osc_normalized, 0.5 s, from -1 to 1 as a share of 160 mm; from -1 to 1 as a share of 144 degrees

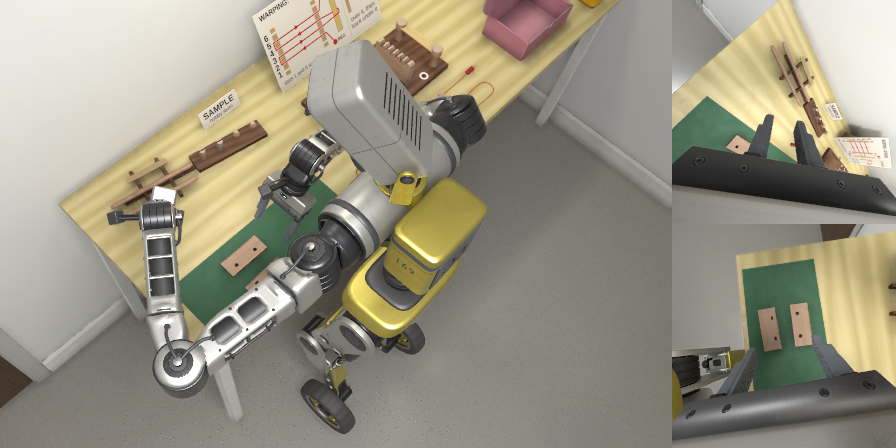R 251 131 162, 4 47 -88, 100 4 6, 75. L 416 300 238, 46 -28 -84, 45 -75 49, 30. Base. Camera -266 623 1557, 26 -38 -89, -74 -67 6

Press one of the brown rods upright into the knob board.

[-0.205, 0.302, -0.356, -0.049, 0.022, -0.007, -0.36, 0.532, -0.291, -0.528, -0.091, 0.119, 0.148, 0.46, 0.000, 0.000, 0.000]
